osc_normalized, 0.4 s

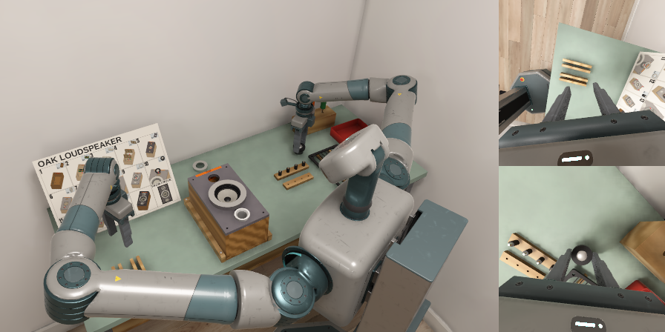R 529 -532 842, 0 0 -100, 17 -98 0, 51. L 600 303 988, 0 0 -100, 100 5 0, 56. Base. Camera -169 681 1990, 46 -58 -68, -77 -64 2

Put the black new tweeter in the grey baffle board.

[0.042, 0.305, 0.303, 0.000, 0.000, 0.000, 0.26, 0.000, 0.000, 0.000, 0.000, 0.000, 0.000, 0.12, 0.000, 0.000, 0.000]
